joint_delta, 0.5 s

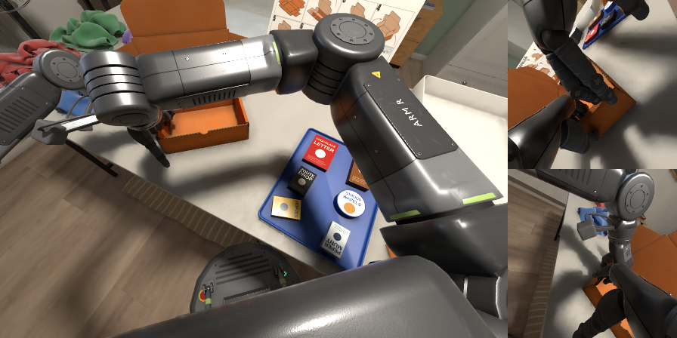R joints 104 1 -89 97 65 -82 76, 442 142 876, -9 -4 -99, 92 38 -10, 96, tips 15 -13 123, 21 106 124, 5 107 124, -13 106 122, -28 104 102. L joints 80 43 -68 85 99 -65 -61, 577 154 818, 24 -2 -97, 3 100 -1, 4, tips 14 -39 123, 21 -59 125, 4 -58 124, -12 -58 121, -28 -57 109. Torso joints 182. Base. Camera 144 -15 1245, 45 -14 -88, -22 -97 4

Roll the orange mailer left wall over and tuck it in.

R490502493498496504500500t500501500i500501500m499498502r500500500l500500500 L498497500495500501498496t503477490i499511496m501509496r501502499l500500500
